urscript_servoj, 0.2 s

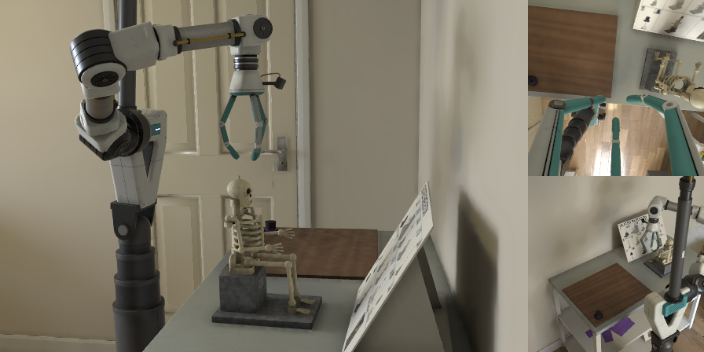R joints 146 52 -120 100 -60 97 -30, 461 -238 316, 0 -1 -100, -32 -95 1, 47, tips 0 -30 200, 26 15 200, -26 15 200. Torso joints 293. Camera 897 -1583 485, -28 95 -16, 96 28 -3
servoj([2.5426, 0.9157, -2.0998, 1.7470, -1.0528, 1.7015, -0.5202])
rq_move(186)
set_thumb([0.000, -0.030, 0.200])
set_index([0.026, 0.015, 0.200])
set_middle([-0.026, 0.015, 0.200])
set_torso([0.293])

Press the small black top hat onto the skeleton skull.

servoj([2.4924, 0.8208, -2.0872, 1.8229, -1.0169, 1.5819, -0.3928])
set_thumb([0.000, -0.031, 0.200])
set_index([0.026, 0.016, 0.200])
